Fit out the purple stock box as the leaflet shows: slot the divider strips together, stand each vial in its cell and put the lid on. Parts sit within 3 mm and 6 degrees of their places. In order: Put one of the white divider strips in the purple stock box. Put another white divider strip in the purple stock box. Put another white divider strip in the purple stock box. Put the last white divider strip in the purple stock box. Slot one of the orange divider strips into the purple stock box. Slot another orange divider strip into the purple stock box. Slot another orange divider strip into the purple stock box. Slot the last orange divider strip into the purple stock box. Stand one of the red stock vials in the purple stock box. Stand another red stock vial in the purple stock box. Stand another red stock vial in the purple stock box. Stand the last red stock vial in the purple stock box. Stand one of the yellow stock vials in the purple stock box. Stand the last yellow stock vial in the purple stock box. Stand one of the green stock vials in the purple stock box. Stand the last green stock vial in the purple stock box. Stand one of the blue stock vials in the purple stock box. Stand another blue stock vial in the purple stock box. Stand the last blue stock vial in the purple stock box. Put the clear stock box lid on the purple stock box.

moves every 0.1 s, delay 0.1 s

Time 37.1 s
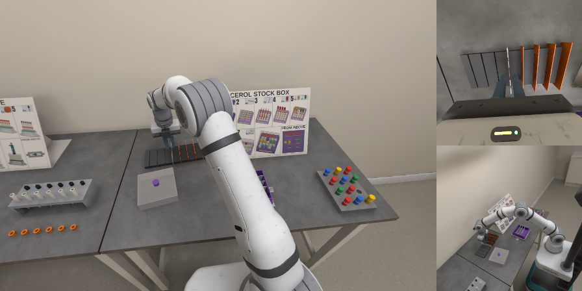C542 R446641404500600500598500522014e491547332

R500507500500501500500
R501514500
R501517500
R500514500500500500486
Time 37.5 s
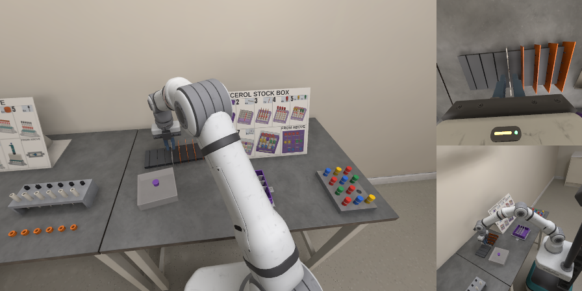C542 R446644404500600500598500521014e491548333

R500509500
R500504500
hold
hold
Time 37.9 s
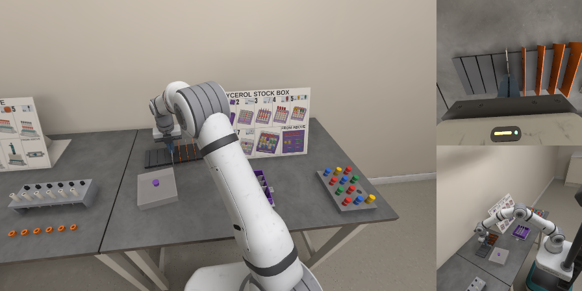C542 R446648405500600500598500521001e490549334

hold
hold
R500486500
R502472499500499500500
R510465493501495500500
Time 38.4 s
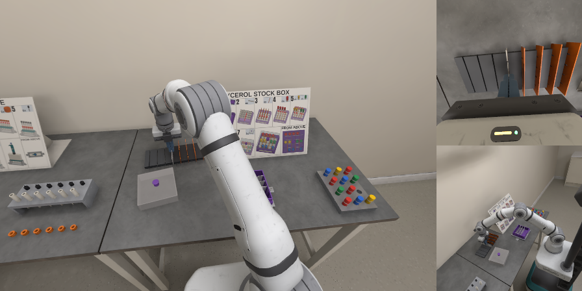C542 R447645404500600500598500521000e491549333

R520468486501489500500
R530479479500485501500
R536491475500483501500
R539498474500482500500
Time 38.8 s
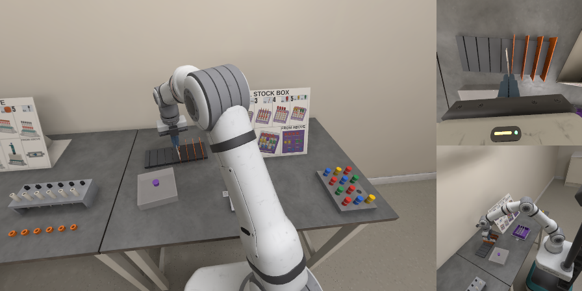C542 R456634398499600501593500538000e498538326

R539499473500482500500
R539499473500483500500
R539499473501483500500
R539500473501482500500
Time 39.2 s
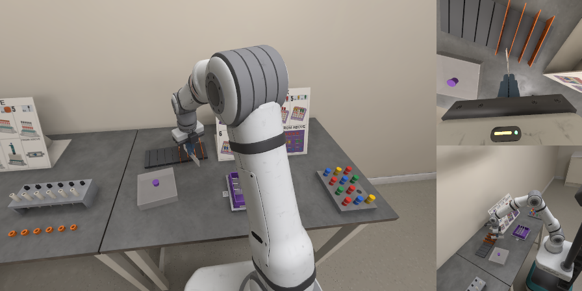C542 R473634386499600501579500561000e508528315

R539500472500482500500
R539499473500483500500
R539499473500483500500
R539499473500482500500
